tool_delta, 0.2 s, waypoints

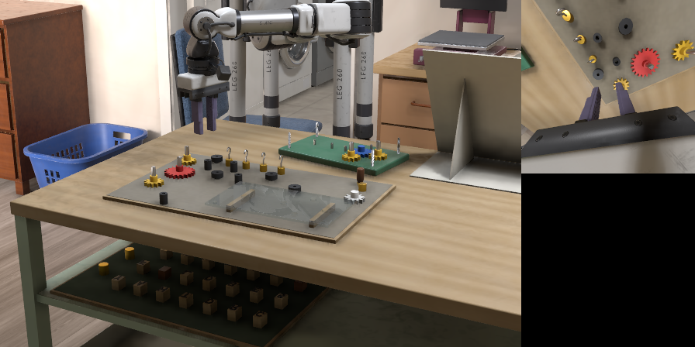R -124 511 1812, 1 100 -1, -68 0 -74, 28. Base. Camera 604, 0 32 95, 100 1 0

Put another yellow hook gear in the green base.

R471526508500500501500
